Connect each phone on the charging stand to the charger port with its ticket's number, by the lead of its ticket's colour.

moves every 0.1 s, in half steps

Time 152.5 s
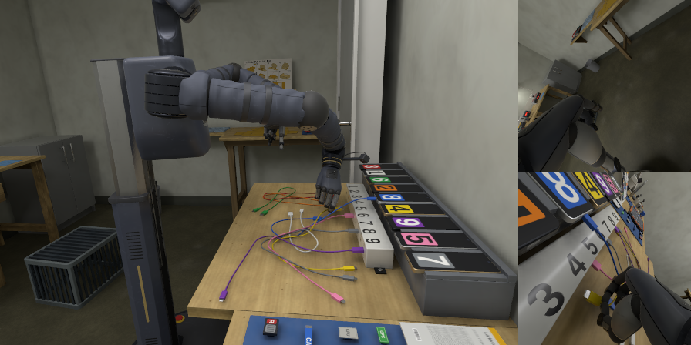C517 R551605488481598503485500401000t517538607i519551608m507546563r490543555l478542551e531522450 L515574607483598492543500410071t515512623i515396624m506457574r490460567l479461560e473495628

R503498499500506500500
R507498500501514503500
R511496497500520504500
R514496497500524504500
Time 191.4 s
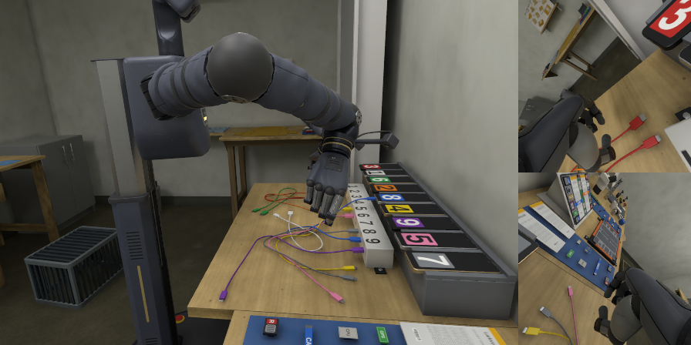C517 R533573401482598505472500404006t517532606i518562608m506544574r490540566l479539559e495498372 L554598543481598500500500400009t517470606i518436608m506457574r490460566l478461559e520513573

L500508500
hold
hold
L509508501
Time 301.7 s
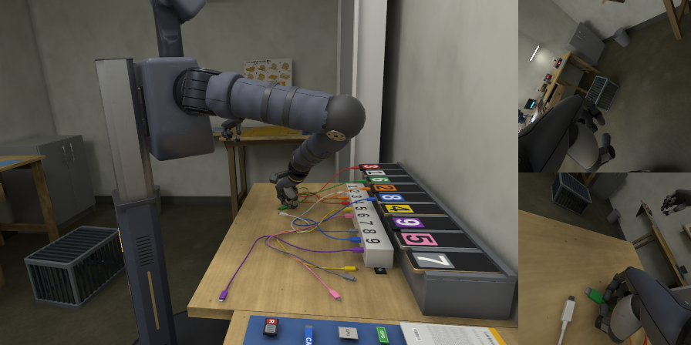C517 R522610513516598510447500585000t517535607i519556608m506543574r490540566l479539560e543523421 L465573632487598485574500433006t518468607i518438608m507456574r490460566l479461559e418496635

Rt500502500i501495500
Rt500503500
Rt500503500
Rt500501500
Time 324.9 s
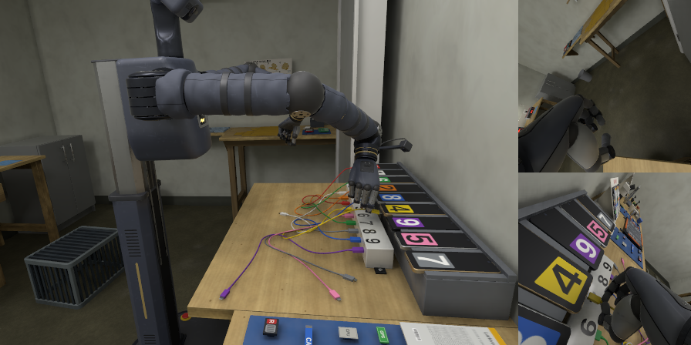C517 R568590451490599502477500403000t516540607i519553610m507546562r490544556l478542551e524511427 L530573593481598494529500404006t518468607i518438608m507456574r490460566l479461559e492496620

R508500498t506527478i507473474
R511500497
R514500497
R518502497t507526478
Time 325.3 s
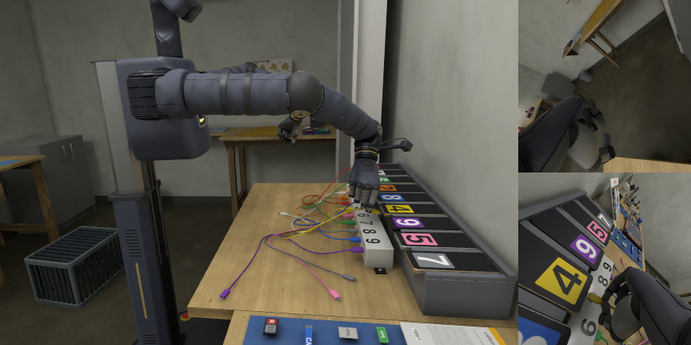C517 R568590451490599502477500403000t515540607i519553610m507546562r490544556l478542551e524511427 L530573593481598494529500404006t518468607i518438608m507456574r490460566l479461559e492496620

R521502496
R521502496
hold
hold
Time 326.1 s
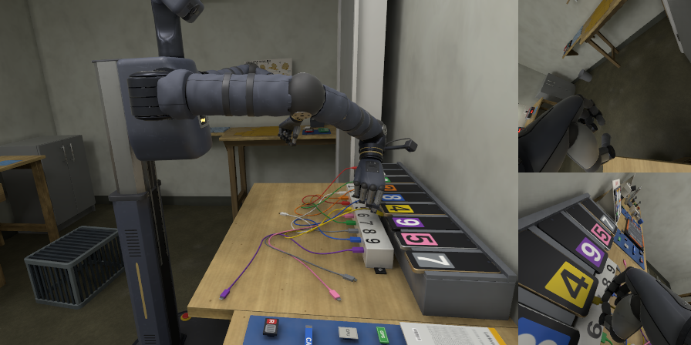C517 R571590451490599503477500403000t514540607i519553610m507546562r490544556l478542551e524512429 L530573593481598494529500404006t518468607i518438608m507456574r490460566l479461559e492496620

R498498499
Ri504484488m500500501l500500501
hold
hold
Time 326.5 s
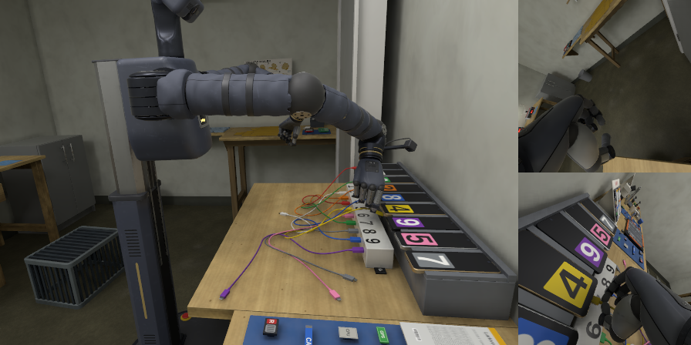C517 R571590450490599503477500403000t515539608i519553610m507546562r490544555l478543550e524511428 L530573593481598494529500404006t518468607i518438608m507456574r490460566l479461559e492496620

R485498502
R470500503
R465500505
R467500504
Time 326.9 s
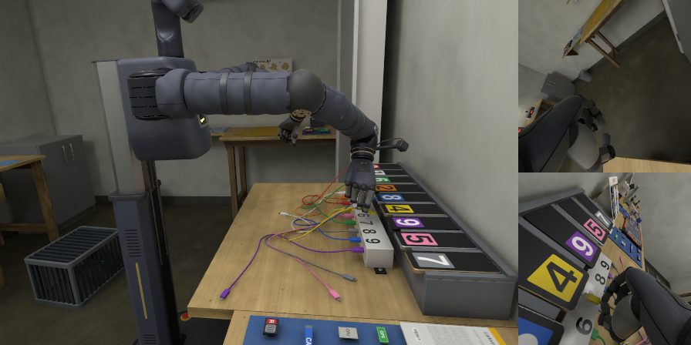C517 R565590451491600502477500403000t515539608i519553610m507546562r490544555l478543551e523510425 L530573593481598494529500404006t518468607i518438608m507456574r490460566l479461559e492496620

R479500504
hold
hold
hold
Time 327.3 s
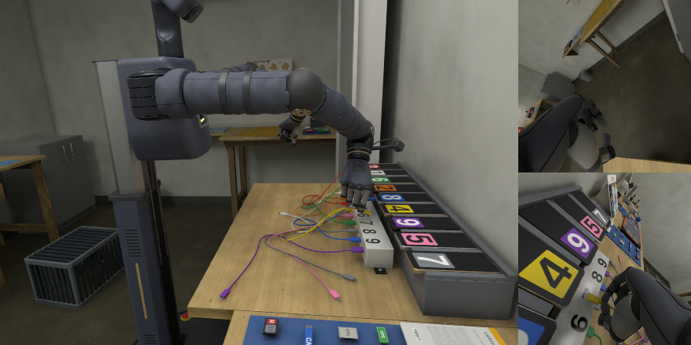C517 R563590452490599503477500403000t515539608i519553610m507546562r490544555l478543551e523510423 L530573593481598494529500404006t518468607i518438608m507456574r490460566l479461559e492496620

hold
hold
R503502499
hold
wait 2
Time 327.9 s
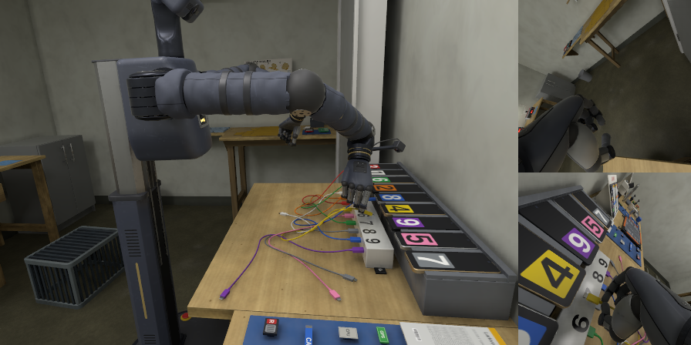C517 R564590452490599503477500403000t515539608i519553610m507546562r490544555l478543551e523510424 L530573593481598494529500404006t518468607i518438608m507456574r490460566l479461559e492496620

R504498500501502498500
R507498500502506497500
R509498501500508496500
R510500499500508496500
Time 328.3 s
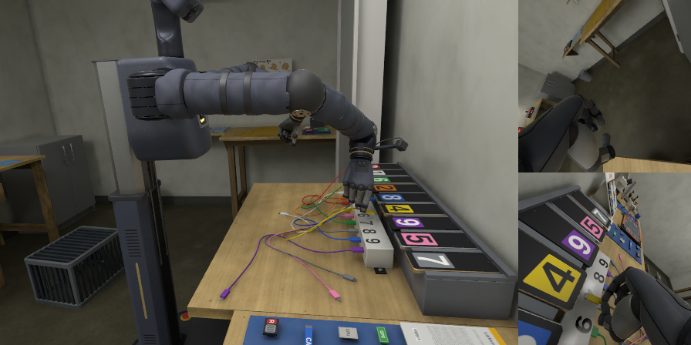C517 R566590452493600503473501404000t515539608i519553610m507546562r490544555l478543551e523510424 L530573593481598494529500404006t518468607i518438608m507456574r490460566l479461559e492496620

R510498499500506496500
R508498498499506497500
R508498498
R510500499
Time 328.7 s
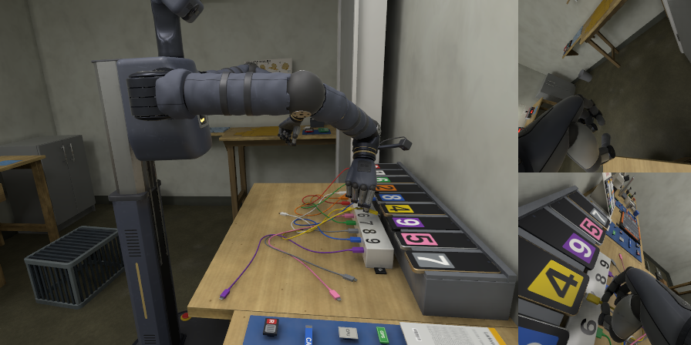C517 R568590451494600504470502405000t515539608i519553610m507546562r490544555l478543551e523511425 L530573593481598494529500404006t518468607i518438608m507456574r490460566l479461559e492496620

R510500499501500498500
R508500498
R505500499
hold
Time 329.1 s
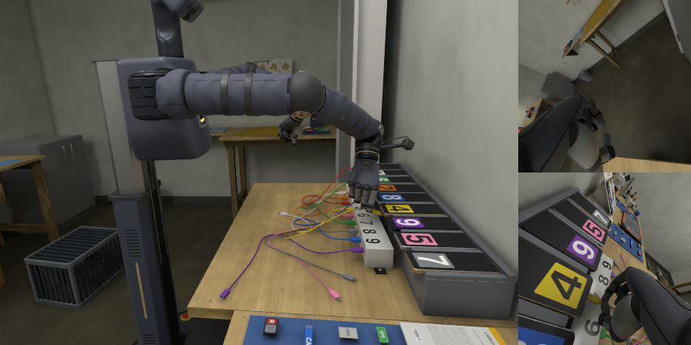C517 R569590451495600504470502405000t515539608i519553610m507546562r490544555l478543551e524511426 L530573593481598494529500404006t518468607i518438608m507456574r490460566l479461559e492496620

hold
hold
R490498501
R478498501
R475498503
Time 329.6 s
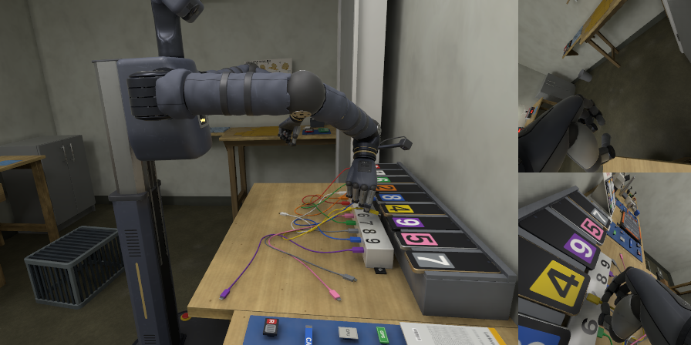C517 R568590451495600504470502405000t515539608i519553610m507546562r490544555l478543551e523510424 L530573593481598494529500404006t518468607i518438608m507456574r490460566l479461559e492496620

R477500503
R486500501
hold
hold
hold
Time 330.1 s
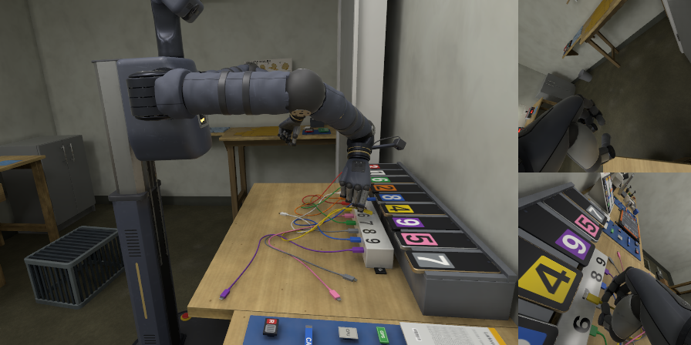C517 R564590452495600504470502405000t515539608i519553610m507546562r490544555l478543551e523510423 L530573593481598494529500404006t518468607i518438608m507456574r490460566l479461559e492496620

R502500501
R504500500
R507500500499498502500
R508500498
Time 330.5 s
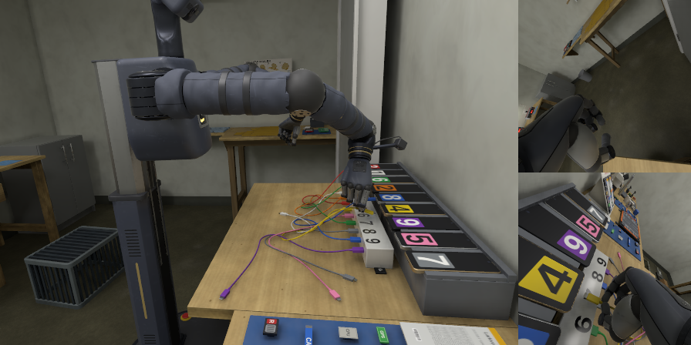C517 R565590452495600504470502405000t515539608i519553610m507546562r490544555l478543551e523510424 L530573593481598494529500404006t518468607i518438608m507456574r490460566l479461559e492496620

R508502498
R505502499
R505500499498498499500
R507498500
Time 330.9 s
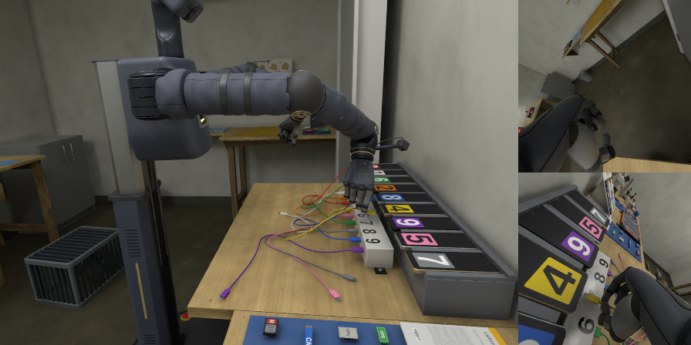C517 R566590452494600503471501404000t515539608i519553610m507546562r490544555l478543551e523511425 L530573593481598494529500404006t518468607i518438608m507456574r490460566l479461559e492496620

R508498498
R508500498
R510500499
R510500499
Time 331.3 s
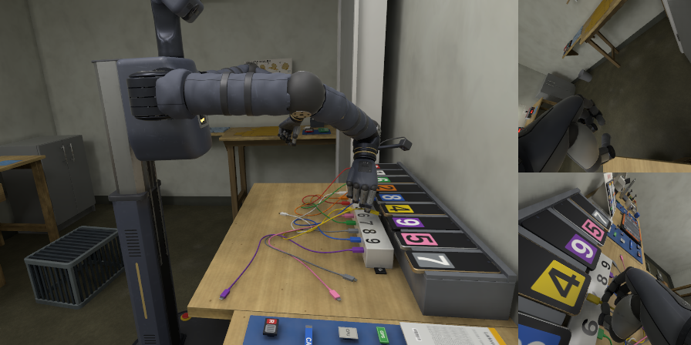C517 R568590451495600503471501404000t515539608i519553610m507546562r490544555l478543551e524511426 L530573593481598494529500404006t518468607i518438608m507456574r490460566l479461559e492496620

hold
hold
hold
R490500501
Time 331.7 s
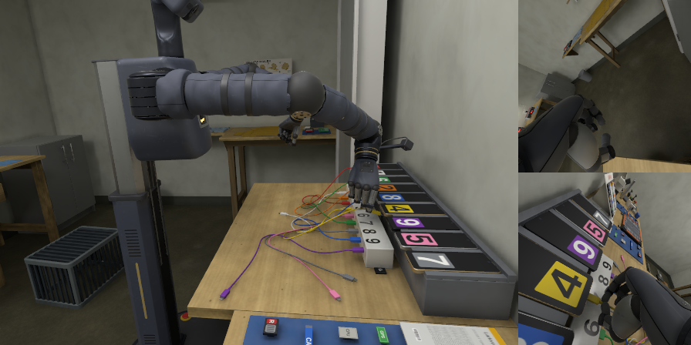C517 R569590451495600503471501404000t515539608i519553610m507546562r490544555l478543551e524511426 L530573593481598494529500404006t518468607i518438608m507456574r490460566l479461559e492496620

R480500502
R475498503
R476498504
R486500501
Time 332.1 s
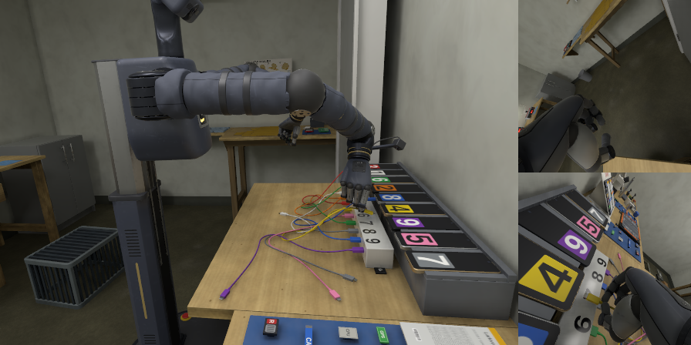C517 R564590452495600503471501404000t515539608i519553610m507546562r490544555l478543551e523510424 L530573593481598494529500404006t518468607i518438608m507456574r490460566l479461559e492496620

R496500500
hold
hold
R502500501
R504500500502500501500
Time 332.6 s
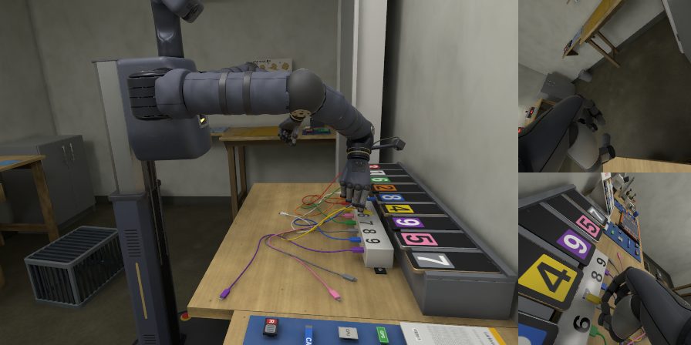C517 R564590452495600503471501404000t515539608i519553610m507546562r490544555l478543551e523510423 L530573593481598494529500404006t518468607i518438608m507456574r490460566l479461559e492496620

R505500499501502503500
R508500498501502503500
R508500498
R508500498502500501500
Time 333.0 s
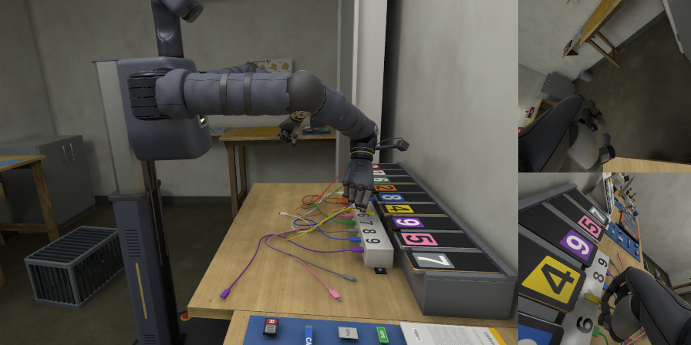C517 R566590452493600503470501405000t515539608i519553610m507546562r490544555l478543551e523511425 L530573593481598494529500404006t518468607i518438608m507456574r490460566l479461559e492496620

R505500499
R505500499499500502500
R508498498
R510500499500500500500
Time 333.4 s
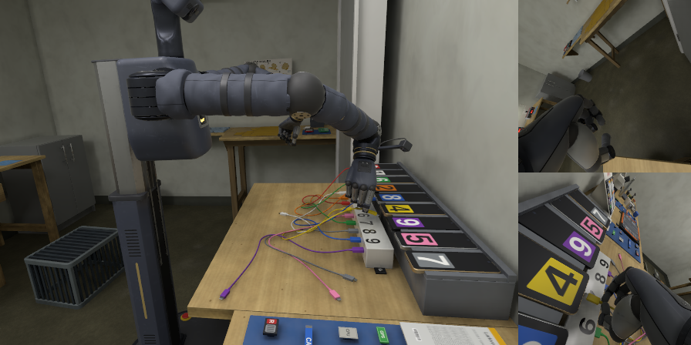C517 R567590451492600504470501405000t515539608i519553610m507546562r490544555l478543551e523511426 L530573593481598494529500404006t518468607i518438608m507456574r490460566l479461559e492496620

R510500499
R508500498
hold
hold
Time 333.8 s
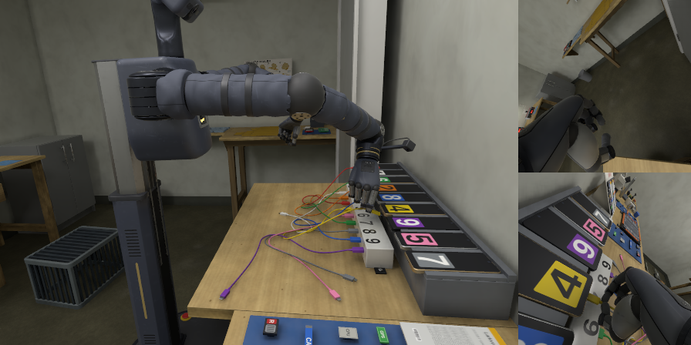C517 R569590451492600504470501405000t515539608i519553610m507546562r490544555l478543551e524512427 L530573593481598494529500404006t518468607i518438608m507456574r490460566l479461559e492496620

R500500500
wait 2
R490500501
R480498502
R477498503
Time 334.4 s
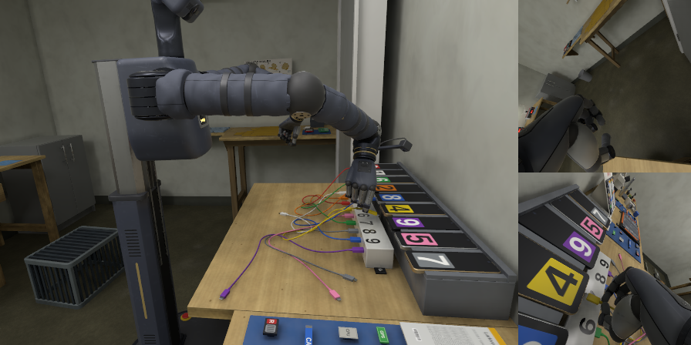C517 R567590451492600504470501405000t515539608i519553610m507546562r490544555l478543551e523511425 L530573593481598494529500404006t518468607i518438608m507456574r490460566l479461559e492496620

R477498503
R485500502
hold
hold
hold
